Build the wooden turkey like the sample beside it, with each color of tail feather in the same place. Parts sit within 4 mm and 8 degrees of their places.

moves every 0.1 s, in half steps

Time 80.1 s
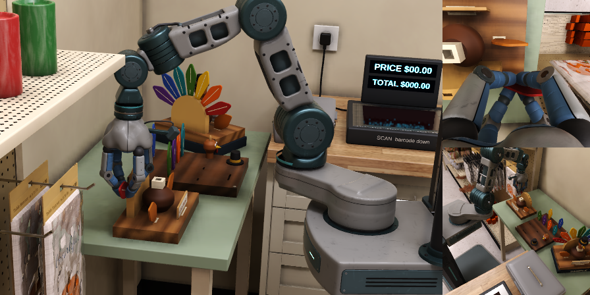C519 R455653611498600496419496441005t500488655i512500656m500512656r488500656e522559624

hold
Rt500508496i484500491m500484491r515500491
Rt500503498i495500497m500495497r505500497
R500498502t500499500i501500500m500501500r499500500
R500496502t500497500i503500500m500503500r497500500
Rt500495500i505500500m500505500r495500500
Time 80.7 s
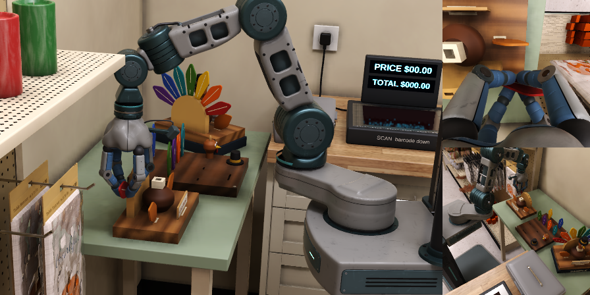C519 R455653611498600496419496441011t500485656i515500657m500515657r485500657e522559624

R500498500t500490501i510500500m500510500r490500500
R500496500t500489501i512500500m500511500r489500500
R500484500t500494502i507500501m500507501r493500501
R500470500t500499501m500502501
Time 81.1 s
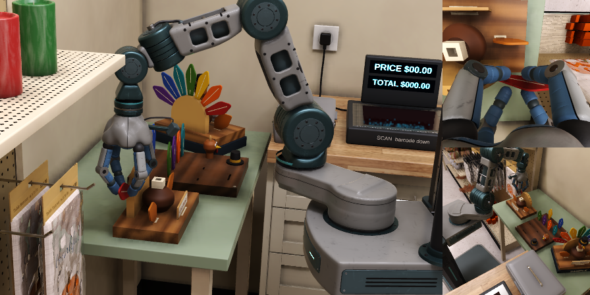C519 R455651611498600496419496441031t500475657i525500657m500525657r476500657e523559624

R503464509
R504466521i499500500m500499500
R510468546498500500500
R514472568
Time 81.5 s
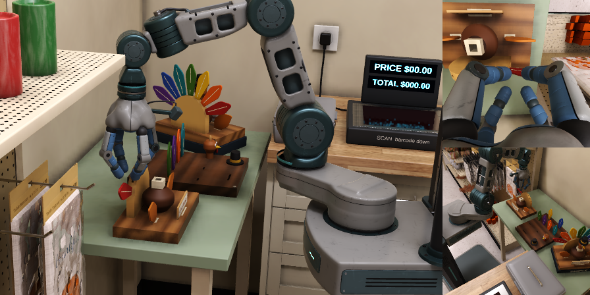C519 R457643618498600495419495441028t500476658i524500658m500524658r475500657e526558627

R518476582498500500500
R519478589496500499500
R522480595
R522484603498502500500
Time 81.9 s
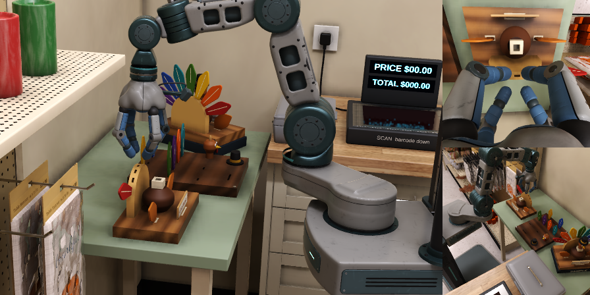C519 R461639638498600493419494441028t500476658i524500658m500524658r475500657e531557634

R524490606498502498500
R524494606498500498500
R526496606498500500500
R526500606498500500500e507512550
